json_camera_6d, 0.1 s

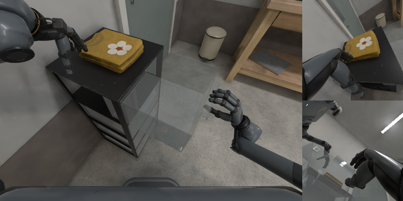R 226 11 523, -88 -40 26, 0 -55 -84, 44, tips 17 16 124, 26 76 124, 6 77 125, -15 77 121. L -238 -131 437, 1 58 81, 0 81 -58, 96, tips 17 13 122, 29 -106 123, 6 -107 125, -18 -107 121. Base. Head 0 55. Camera 1285, 0 -57 -82
{"right": {"position": [0.226, 0.011, 0.523], "rotation": [-0.478, 0.737, -0.478, -0.003, -0.546, -0.838], "gripper": 0.044, "thumb": [0.017, 0.016, 0.124], "index": [0.026, 0.076, 0.124], "middle": [0.006, 0.077, 0.125], "ring": [-0.015, 0.077, 0.121]}, "left": {"position": [-0.238, -0.131, 0.437], "rotation": [1.000, -0.008, -0.005, 0.004, 0.814, -0.581], "gripper": 0.096, "thumb": [0.017, 0.013, 0.122], "index": [0.029, -0.106, 0.123], "middle": [0.006, -0.107, 0.125], "ring": [-0.018, -0.107, 0.121]}, "base": [0.000, 0.000, 0.000], "head": [0.001, 0.959]}

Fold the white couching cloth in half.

{"right": {"position": [0.235, 0.010, 0.520], "rotation": [-0.500, 0.723, -0.476, -0.039, -0.568, -0.822], "gripper": 0.043, "thumb": [0.017, 0.016, 0.124], "index": [0.026, 0.077, 0.124], "middle": [0.006, 0.077, 0.125], "ring": [-0.015, 0.077, 0.121]}, "left": {"position": [-0.238, -0.131, 0.437], "rotation": [1.000, -0.008, -0.005, 0.004, 0.814, -0.581], "gripper": 0.096, "thumb": [0.017, 0.013, 0.122], "index": [0.029, -0.106, 0.123], "middle": [0.006, -0.107, 0.125], "ring": [-0.018, -0.107, 0.121]}, "base": [0.000, 0.000, 0.000], "head": [0.003, 0.959]}
